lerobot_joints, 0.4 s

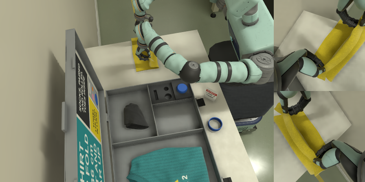R joints 111 61 -77 87 131 -105 71, 590 -175 69, -51 -11 -85, 83 18 -52, 3, tips 15 33 103, 18 48 104, 3 49 104. L joints 117 33 -78 69 131 -108 92, 591 -7 71, -53 3 -85, -85 6 53, 1, tips 13 -33 103, 17 -47 105, 3 -46 104. Torso joints 96. Base. Camera 640 753 1024, 2 -51 -86, -99 8 -7
{"right_j1.pos": 110.5, "right_j2.pos": 61.0, "right_j3.pos": -77.2, "right_j4.pos": 86.5, "right_j5.pos": 130.6, "right_j6.pos": -105.4, "right_j7.pos": 71.5, "right_grip.pos": 4, "right_thumb_x.pos": 14.6, "right_thumb_y.pos": 32.6, "right_thumb_z.pos": 103.0, "right_index_x.pos": 17.8, "right_index_y.pos": 47.7, "right_index_z.pos": 104.3, "right_middle_x.pos": 3.3, "right_middle_y.pos": 48.8, "right_middle_z.pos": 104.0, "left_j1.pos": 117.1, "left_j2.pos": 33.0, "left_j3.pos": -77.7, "left_j4.pos": 68.7, "left_j5.pos": 130.6, "left_j6.pos": -108.2, "left_j7.pos": 91.8, "left_grip.pos": 1, "left_thumb_x.pos": 13.5, "left_thumb_y.pos": -33.2, "left_thumb_z.pos": 103.5, "left_index_x.pos": 17.1, "left_index_y.pos": -46.9, "left_index_z.pos": 104.6, "left_middle_x.pos": 3.1, "left_middle_y.pos": -46.1, "left_middle_z.pos": 104.0, "t1.pos": 96.0, "forward.pos": 0.0, "left.pos": 0.0, "turn_left.pos": 0.0}

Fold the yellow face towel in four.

{"right_j1.pos": 110.0, "right_j2.pos": 59.1, "right_j3.pos": -77.4, "right_j4.pos": 82.5, "right_j5.pos": 131.4, "right_j6.pos": -106.3, "right_j7.pos": 69.5, "right_grip.pos": 0, "right_thumb_x.pos": 14.5, "right_thumb_y.pos": 46.0, "right_thumb_z.pos": 97.3, "right_index_x.pos": 17.2, "right_index_y.pos": 39.0, "right_index_z.pos": 101.2, "right_middle_x.pos": 3.6, "right_middle_y.pos": 44.6, "right_middle_z.pos": 102.2, "left_j1.pos": 116.6, "left_j2.pos": 31.1, "left_j3.pos": -77.4, "left_j4.pos": 64.2, "left_j5.pos": 130.7, "left_j6.pos": -108.7, "left_j7.pos": 89.2, "left_grip.pos": 0, "left_thumb_x.pos": 15.1, "left_thumb_y.pos": -48.6, "left_thumb_z.pos": 97.1, "left_index_x.pos": 16.7, "left_index_y.pos": -35.8, "left_index_z.pos": 100.0, "left_middle_x.pos": 3.4, "left_middle_y.pos": -42.1, "left_middle_z.pos": 102.1, "t1.pos": 96.0, "forward.pos": 0.1, "left.pos": 0.0, "turn_left.pos": 0.0}
